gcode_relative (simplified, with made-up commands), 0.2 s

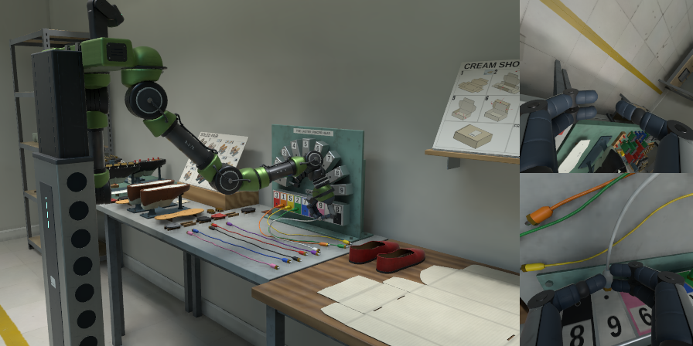R 702 -412 73, 17 24 -96, -9 97 22, 4, tips 0 -9 126, 12 13 131, -12 12 131. L 142 702 141, -13 45 -88, -45 76 46, 23, tips 0 20 130, 12 -19 130, -12 -19 130. Base. Camera -634 -1623 564, 64 75 -17, 76 -65 -1

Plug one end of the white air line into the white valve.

T1 G91 G1 X6.1 Y-0.7 Z-1.9 A-0.3 B1.0 C0.0 S0.0
T2 G91 G1 X0.0 Y0.0 Z0.0 A0.0 B0.0 C0.0 S23.0
